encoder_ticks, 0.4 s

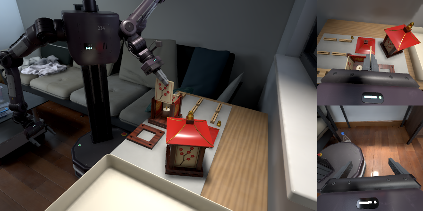R joints -43 48 -28 61 3 53 -166, 102 -365 523, 58 58 -57, 71 -71 0, 110. L joints 139 17 -137 116 -73 -10 33, 546 221 1010, 60 44 -67, 60 -80 0, 2. Torso joints 663. Base. Camera 1232 -169 1338, -77 40 -50, 44 90 5
1561,2592,1724,2747,2077,2649,158,110,3626,2247,492,3368,1220,1934,2419,2,663,0,0,2048

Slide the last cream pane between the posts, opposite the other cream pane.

1563,2591,1723,2745,2076,2650,157,110,3599,2231,475,3368,1235,1910,2442,0,664,0,0,2048
